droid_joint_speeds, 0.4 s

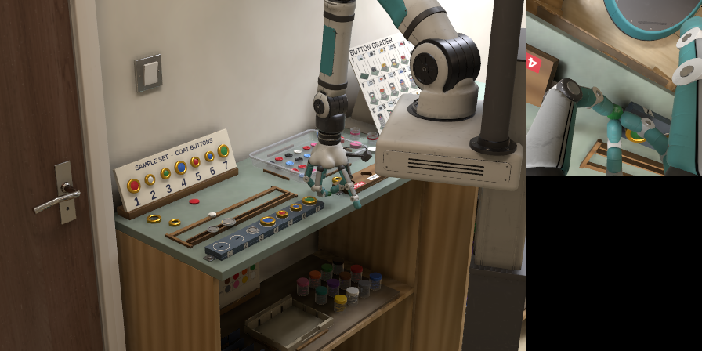R joints 35 46 128 1 5 -76, 355 -209 31, 0 0 -100, 77 64 0, 14, tips 0 -15 132, 103 -33 138, 9 12 132, -9 12 132, -103 -33 138. Torso joints 850. Base. Camera -89 1738 955, 28 -87 -40, -95 -30 -1

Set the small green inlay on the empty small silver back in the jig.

[-0.78, -0.05, -0.03, -0.13, 0.08, 1.24, 1.00, 0.000, 0.000, 0.000, -0.010, 0.001, 0.005, -0.003, 0.000, 0.002, 0.000, 0.000, 0.000, -0.003, -0.002, -0.002, 0.000, 0.000, 0.000, 0.000]
